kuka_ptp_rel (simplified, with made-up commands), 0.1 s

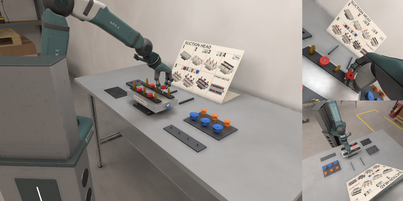R joints 56 6 121 17 0, 348 -398 120, 0 0 -100, 56 -83 0, 20, tips 15 28 124, 23 64 125, 6 62 125. Torso joints 529. Base. Camera -639 -385 511, 90 4 -43, 4 -100 -1

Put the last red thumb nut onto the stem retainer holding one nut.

PTP_REL {A1 0.02, A2 0.28, A3 0.14, A4 -0.41, A5 -0.02}
GRIP(4.7)
